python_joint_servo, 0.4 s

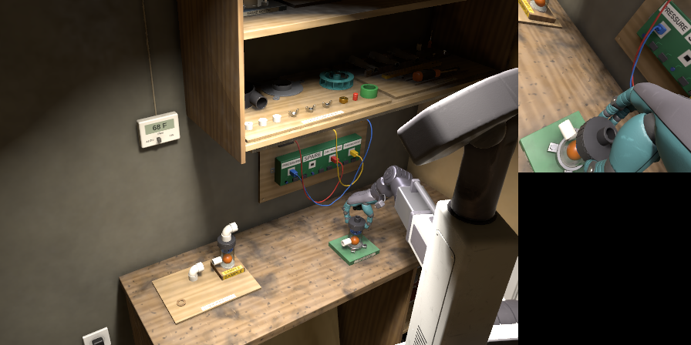R joints 2 89 116 30 -67 -57, 704 71 122, -1 -1 -100, 66 75 -1, 50, tips 13 12 123, 24 77 123, 6 77 123, -8 29 69, -16 30 60. Torso joints 696. Base. Camera -612 549 1160, 84 -10 -53, -11 -99 0
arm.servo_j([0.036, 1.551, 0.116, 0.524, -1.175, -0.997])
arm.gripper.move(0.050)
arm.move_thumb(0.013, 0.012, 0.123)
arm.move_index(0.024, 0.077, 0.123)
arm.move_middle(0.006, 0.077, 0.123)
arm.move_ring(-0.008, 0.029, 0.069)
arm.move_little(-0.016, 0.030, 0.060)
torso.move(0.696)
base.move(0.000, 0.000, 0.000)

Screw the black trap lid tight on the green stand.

arm.servo_j([-0.116, 1.546, 0.066, -0.127, -0.913, 0.207])
arm.gripper.move(0.036)
arm.move_thumb(0.019, 0.025, 0.120)
arm.move_index(0.023, 0.071, 0.123)
arm.move_middle(0.006, 0.070, 0.122)
arm.move_ring(-0.008, 0.028, 0.063)
arm.move_little(-0.017, 0.031, 0.057)
